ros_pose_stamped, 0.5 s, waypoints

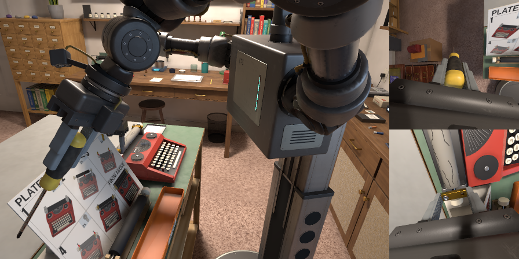R 557 -255 936, 0 0 -100, -94 34 0, 51. L 565 320 1245, 56 15 -82, -48 -74 -47, 29. Base. Camera 437 704 1472, -19 -88 -44, -98 20 2
right_pose: {position: {x: 0.5567, y: -0.2554, z: 0.9360}, orientation: {x: 0.574, y: -0.819, z: -0.002, w: 0.000}}
right_gripper: {position: 0.0514}
left_pose: {position: {x: 0.5649, y: 0.3203, z: 1.2454}, orientation: {x: -0.899, y: 0.316, z: -0.251, w: 0.172}}
left_gripper: {position: 0.0288}
base: {forward: 0.0000, left: 0.0000, turn_left: 0.000}

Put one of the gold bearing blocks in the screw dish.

right_pose: {position: {x: 0.5276, y: -0.3226, z: 0.9655}, orientation: {x: 0.572, y: -0.820, z: -0.004, w: -0.001}}
right_gripper: {position: 0.0415}
left_pose: {position: {x: 0.5643, y: 0.3204, z: 1.2460}, orientation: {x: -0.900, y: 0.315, z: -0.249, w: 0.169}}
left_gripper: {position: 0.0000}
